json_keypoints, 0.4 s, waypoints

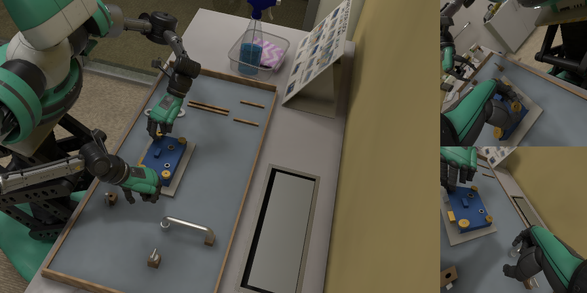R 452 -208 863, 1 1 -100, 82 57 1, 29, tips 15 16 124, 15 77 126, 6 43 74, -10 40 66, -21 39 60. L 391 67 821, 0 -1 -100, 33 94 -1, 16, tips 14 -32 124, 23 -64 125, 6 -62 125, -11 -43 56, -22 -42 51. Base. Camera 766 -883 1838, -13 68 -72, 96 27 8
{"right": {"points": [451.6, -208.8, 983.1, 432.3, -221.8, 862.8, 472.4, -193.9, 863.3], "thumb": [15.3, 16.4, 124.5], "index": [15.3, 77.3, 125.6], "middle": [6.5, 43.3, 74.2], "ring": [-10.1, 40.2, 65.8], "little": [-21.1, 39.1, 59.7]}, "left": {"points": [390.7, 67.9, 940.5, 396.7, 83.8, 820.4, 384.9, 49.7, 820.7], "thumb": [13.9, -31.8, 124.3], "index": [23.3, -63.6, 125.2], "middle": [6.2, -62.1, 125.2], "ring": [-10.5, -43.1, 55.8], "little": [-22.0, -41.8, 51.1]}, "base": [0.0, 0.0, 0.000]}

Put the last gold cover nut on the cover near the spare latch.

{"right": {"points": [452.0, -209.1, 982.5, 432.5, -222.2, 862.3, 472.9, -194.0, 862.8], "thumb": [15.3, 16.5, 124.5], "index": [15.4, 77.4, 125.6], "middle": [6.5, 43.3, 74.3], "ring": [-10.2, 39.9, 65.4], "little": [-21.5, 38.6, 59.5]}, "left": {"points": [391.4, 64.7, 939.6, 399.7, 70.9, 819.6, 382.9, 58.3, 819.6], "thumb": [15.9, -47.8, 119.3], "index": [22.1, -54.7, 122.3], "middle": [6.3, -54.4, 122.2], "ring": [-10.8, -43.5, 55.6], "little": [-21.3, -40.9, 51.8]}}
